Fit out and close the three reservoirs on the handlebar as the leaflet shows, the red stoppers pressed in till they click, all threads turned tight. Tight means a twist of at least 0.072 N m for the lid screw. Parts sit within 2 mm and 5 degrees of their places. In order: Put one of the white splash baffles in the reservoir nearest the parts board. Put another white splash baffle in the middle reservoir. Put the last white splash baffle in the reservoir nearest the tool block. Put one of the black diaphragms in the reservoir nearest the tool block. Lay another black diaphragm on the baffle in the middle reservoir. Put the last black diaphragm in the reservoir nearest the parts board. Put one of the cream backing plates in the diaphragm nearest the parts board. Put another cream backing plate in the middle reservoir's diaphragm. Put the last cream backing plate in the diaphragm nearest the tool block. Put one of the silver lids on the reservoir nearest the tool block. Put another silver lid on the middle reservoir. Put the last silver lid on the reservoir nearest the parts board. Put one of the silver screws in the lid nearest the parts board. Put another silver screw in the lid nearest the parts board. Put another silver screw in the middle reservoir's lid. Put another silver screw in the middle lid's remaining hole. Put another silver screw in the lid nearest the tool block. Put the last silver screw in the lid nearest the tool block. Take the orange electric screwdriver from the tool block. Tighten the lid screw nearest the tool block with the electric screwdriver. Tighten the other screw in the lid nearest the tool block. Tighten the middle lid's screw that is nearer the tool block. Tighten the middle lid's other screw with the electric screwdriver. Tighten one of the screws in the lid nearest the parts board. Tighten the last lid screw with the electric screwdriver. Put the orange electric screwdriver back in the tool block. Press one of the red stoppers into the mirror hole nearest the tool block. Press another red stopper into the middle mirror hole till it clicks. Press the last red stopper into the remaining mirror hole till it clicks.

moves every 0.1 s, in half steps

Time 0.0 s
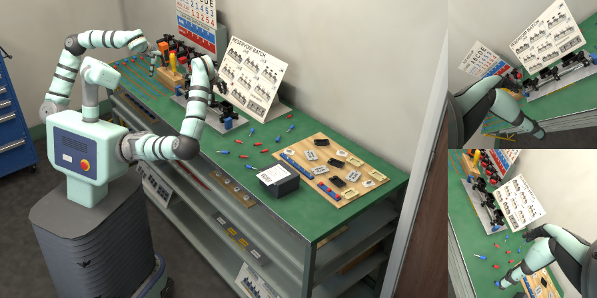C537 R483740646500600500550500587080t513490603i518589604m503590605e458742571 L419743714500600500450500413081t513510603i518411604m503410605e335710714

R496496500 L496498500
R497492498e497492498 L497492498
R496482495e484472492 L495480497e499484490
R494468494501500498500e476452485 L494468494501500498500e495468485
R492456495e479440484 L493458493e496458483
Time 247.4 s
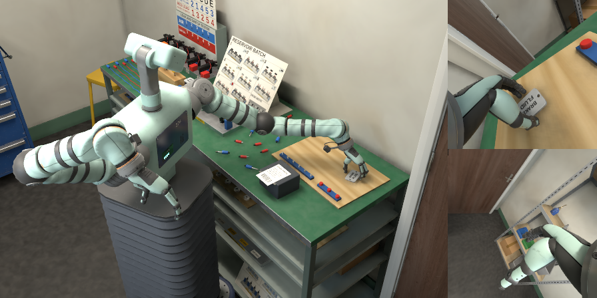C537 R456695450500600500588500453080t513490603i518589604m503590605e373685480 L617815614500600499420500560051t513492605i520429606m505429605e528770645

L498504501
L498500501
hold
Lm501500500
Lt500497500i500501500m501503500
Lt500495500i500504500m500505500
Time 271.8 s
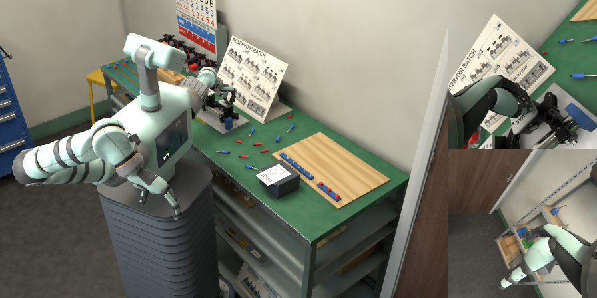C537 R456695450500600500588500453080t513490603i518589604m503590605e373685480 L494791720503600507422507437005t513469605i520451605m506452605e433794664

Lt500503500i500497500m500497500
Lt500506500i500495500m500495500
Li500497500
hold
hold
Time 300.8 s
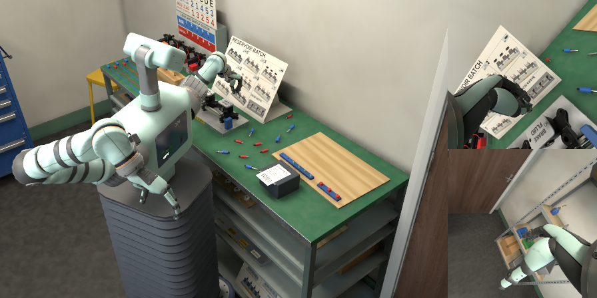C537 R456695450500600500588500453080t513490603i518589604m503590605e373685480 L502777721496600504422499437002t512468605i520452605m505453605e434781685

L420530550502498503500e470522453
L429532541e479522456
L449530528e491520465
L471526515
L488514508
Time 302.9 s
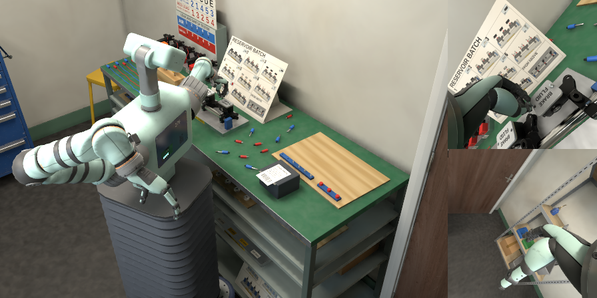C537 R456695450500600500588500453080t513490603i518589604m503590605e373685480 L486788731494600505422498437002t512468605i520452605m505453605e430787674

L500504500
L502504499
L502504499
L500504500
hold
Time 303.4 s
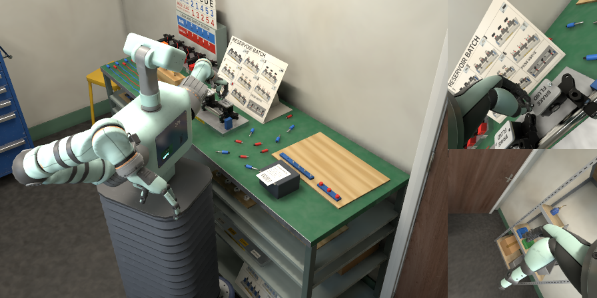C537 R456695450500600500588500453080t513490603i518589604m503590605e373685480 L485789731494600505422498437002t512468605i520452605m505453605e431788672

L503502501
hold
hold
hold
hold
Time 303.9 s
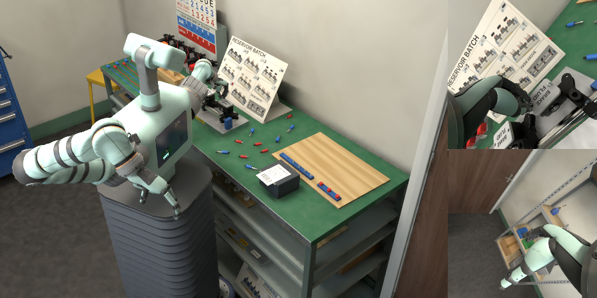C537 R456695450500600500588500453080t513490603i518589604m503590605e373685480 L486790731494600505422498437002t512467605i520452605m505453605e431788672

L500496500
hold
hold
hold
hold
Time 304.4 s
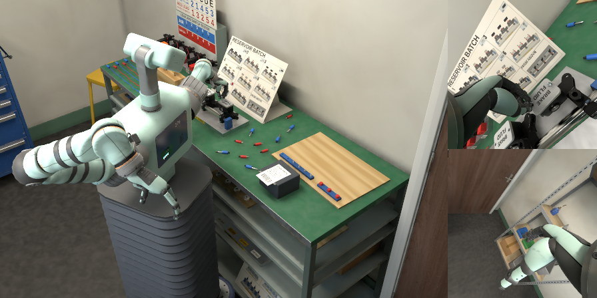C537 R456695450500600500588500453080t513490603i518589604m503590605e373685480 L486790731494600505422498437002t512467605i520452605m505453605e431788672

hold
hold
L502494499
L502492499
L500492500
L501492502
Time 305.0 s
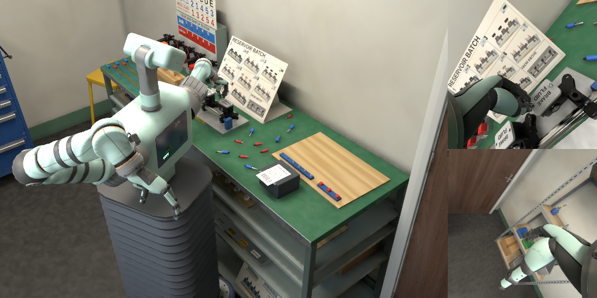C537 R456695450500600500588500453080t513490603i518589604m503590605e373685480 L486789731494600505422498437002t512467605i520452605m505453605e430788673

hold
hold
hold
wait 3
L502498499502500506500
L502496499506500513500
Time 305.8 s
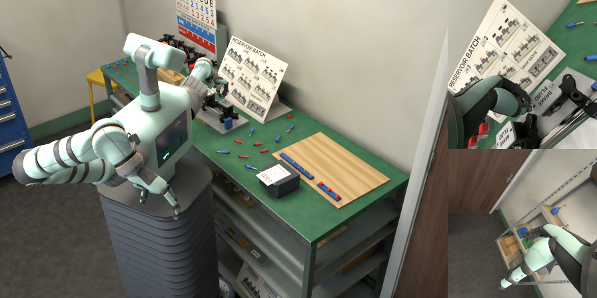C537 R456695450500600500588500453080t513490603i518589604m503590605e373685480 L486788731492600506422497437002t512467605i520452605m505453605e430787674

L502496499508500519500e507496510
L505496497510500522500
L505496497511500524500
L503498498510500522500
L503498498508500519500
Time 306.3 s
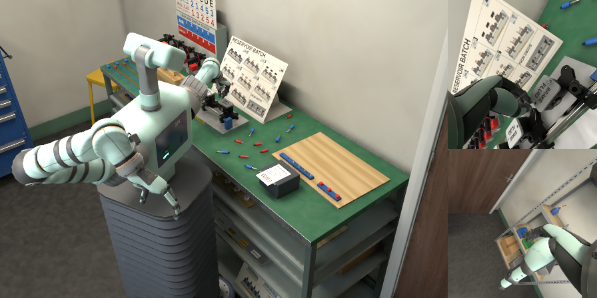C537 R456695450500600500588500453080t513490603i518589604m503590605e373685480 L485788731472595515424488436002t512467605i520452605m505453605e431785677

L502496499506500513500
L502496499502500506500
hold
L500498500500500500500
hold
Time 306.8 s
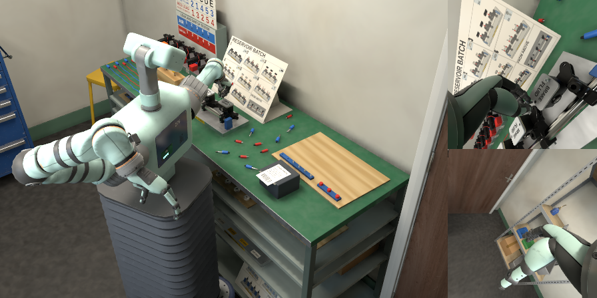C537 R456695450500600500588500453080t513490603i518589604m503590605e373685480 L485788731467593517425485436002t512467605i520452605m505453605e432785678

hold
hold
hold
hold
L503502501501500502500
L506506501
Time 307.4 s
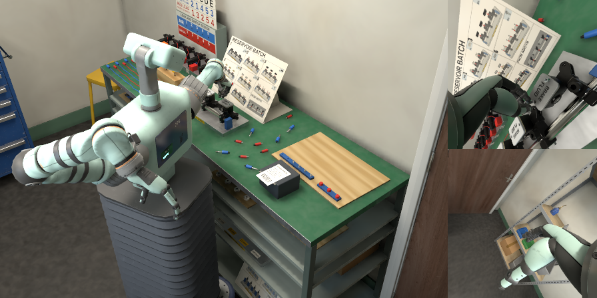C537 R456695450500600500588500453080t513490603i518589604m503590605e373685480 L486788731466592518425485436002t512467605i520452605m505453605e432785678

hold
L503500501
hold
L500498500
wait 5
L500500500
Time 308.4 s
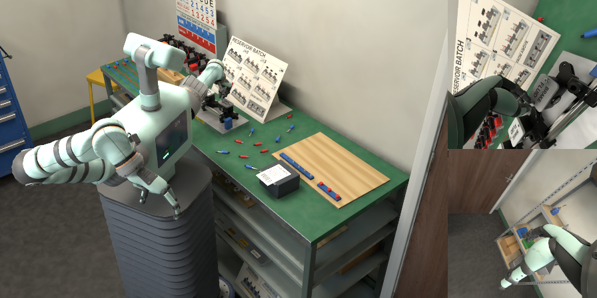C537 R456695450500600500588500453080t513490603i518589604m503590605e373685480 L486789731466592518425485436002t512467605i520452605m505453605e432785678

hold
L500502500
L500504500
L500504500
L502504499
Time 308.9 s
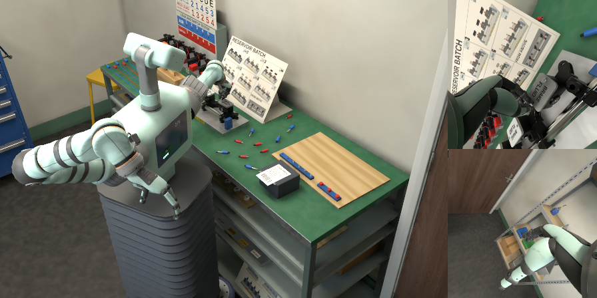C537 R456695450500600500588500453080t513490603i518589604m503590605e373685480 L486790731466592518425485436002t512467605i520452605m505453605e432786677

hold
hold
L501498502
hold
hold
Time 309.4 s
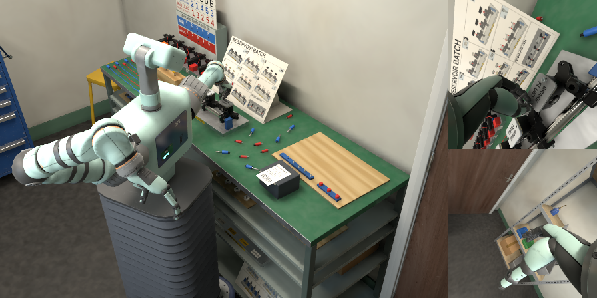C537 R456695450500600500588500453080t513490603i518589604m503590605e373685480 L486790731466592518425485436002t512467605i520452605m505453605e432786677

hold
hold
hold
hold
hold
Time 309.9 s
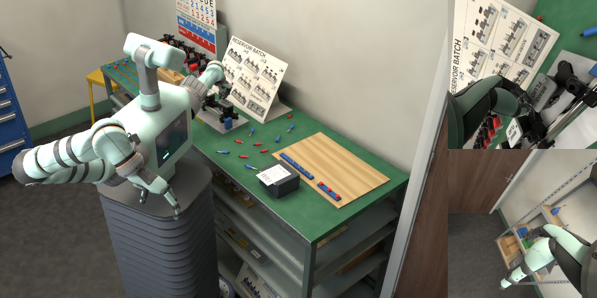C537 R456695450500600500588500453080t513490603i518589604m503590605e373685480 L486790731466592518425485436002t512467605i520452605m505453605e432786677

hold
L500500500
L500502500t501499499
Lt500499500i500501500
Lt500501500i500499500m500499500
Lt500501500i500498500m500498500
